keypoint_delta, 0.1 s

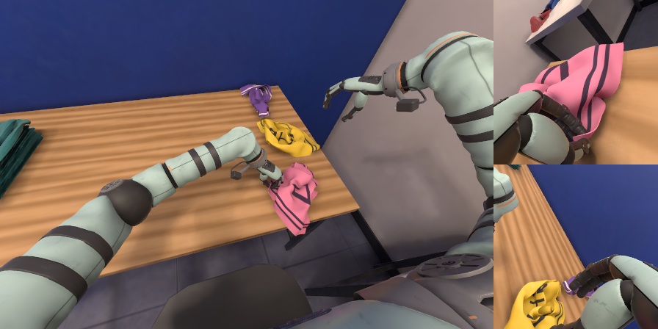R 248 275 387, -12 99 12, -69 -17 70, 46, tips 12 10 105, 18 68 105, 3 69 105. L 95 507 292, 2 100 0, -98 2 20, 1, tips 14 -35 101, 18 -47 104, 3 -50 104. Base. Head -15 45. Camera 1339, 3 80 60, 100 -4 0

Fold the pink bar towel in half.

R500500500t500500500i500500500m500500500 L502501500504499500495499502t501491497i499507498m500503499 B500500500 E501500
